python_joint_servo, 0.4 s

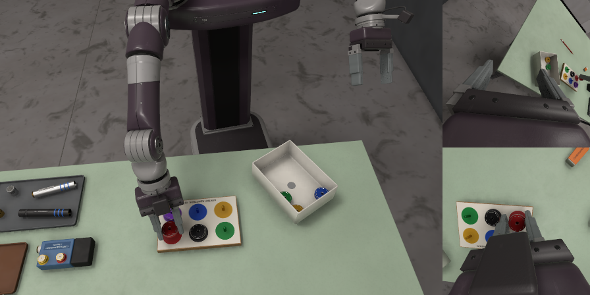R joints 10 85 -4 38 12 37 -26, 722 -280 907, 42 5 -90, 13 -99 0, 37. L joints 21 -7 62 97 -54 -25 -123, 492 275 1048, 72 -8 -69, 19 -93 32, 94. Torso joints 783. Camera 1090 -192 1669, -60 7 -79, 18 98 -5
right.servo_j([0.180, 1.483, -0.075, 0.670, 0.212, 0.648, -0.448])
right.gripper.move(0.037)
left.servo_j([0.374, -0.120, 1.084, 1.690, -0.950, -0.435, -2.140])
left.gripper.move(0.094)
torso.move(0.783)

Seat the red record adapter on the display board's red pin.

right.servo_j([0.181, 1.500, -0.076, 0.656, 0.224, 0.646, -0.456])
right.gripper.move(0.036)
